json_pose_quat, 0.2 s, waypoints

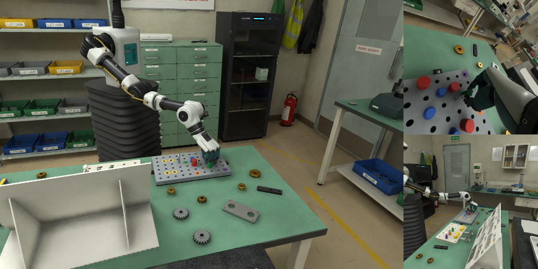R 710 -168 49, 0 0 -100, 100 1 0, 6, tips 16 32 124, 16 60 126, 7 45 63, -10 42 56, -22 42 51. Base. Camera 1183 -925 624, -51 74 -45, 82 58 3
{"arm": {"position": [0.710, -0.168, 0.049], "rotation": [0.001, 0.705, 0.710, 0.000], "gripper": 0.006, "thumb": [0.016, 0.032, 0.124], "index": [0.016, 0.060, 0.126], "middle": [0.007, 0.045, 0.063], "ring": [-0.010, 0.042, 0.056], "little": [-0.022, 0.042, 0.051]}, "base": [0.000, 0.000, 0.000]}

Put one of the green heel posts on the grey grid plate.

{"arm": {"position": [0.710, -0.168, 0.051], "rotation": [0.002, 0.703, 0.711, 0.002], "gripper": 0.009, "thumb": [0.016, 0.029, 0.124], "index": [0.015, 0.063, 0.125], "ring": [-0.010, 0.043, 0.056], "little": [-0.022, 0.042, 0.050]}}
